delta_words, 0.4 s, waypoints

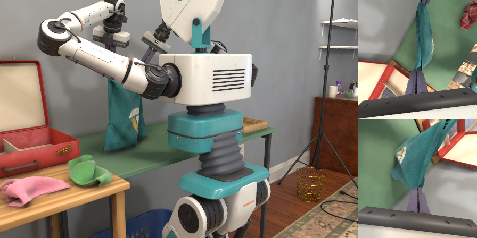R -182 69 1504, -55 82 14, -83 -56 3, 2. L -280 68 1264, -19 93 32, 97 23 -12, 2. Base. Camera 421, 0 20 98, 100 0 0

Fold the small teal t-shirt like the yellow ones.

R left 8 up 9 near 1 tipaway 1 ccw 1 tipleft 2 close 2 L up 9 near 4 ccw 1 close 1 B500500500
